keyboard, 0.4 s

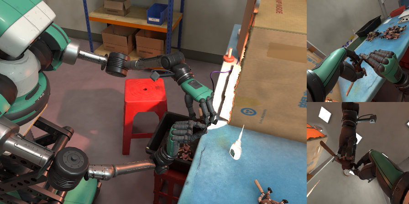R 158 571 577, 86 -45 -22, -42 -89 18, 0, tips 15 38 124, 16 57 125, 6 45 62, -10 43 56, -22 42 51. L 159 575 620, 19 92 -35, -61 39 69, 34, tips 15 -22 125, 23 -71 125, 7 -72 125, -10 -43 56, -22 -42 51. Camera 1493, 1 63 78, 100 -1 0

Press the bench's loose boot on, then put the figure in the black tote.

R> a1 f1 w3 L> x15
